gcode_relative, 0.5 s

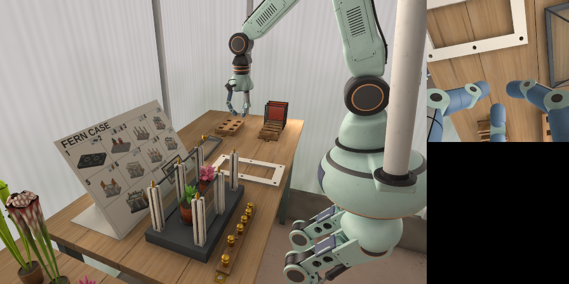R 373 -11 205, -1 0 -100, 75 -66 -1, 22, tips 0 -19 146, 16 10 147, -16 9 147. Base. Camera 99 879 504, 37 -83 -42, -92 -40 -2

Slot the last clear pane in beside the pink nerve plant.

G91 G1 X-22.4 Y-120.4 Z-2.3 A0.1 B-0.5 C-15.6 S22.6
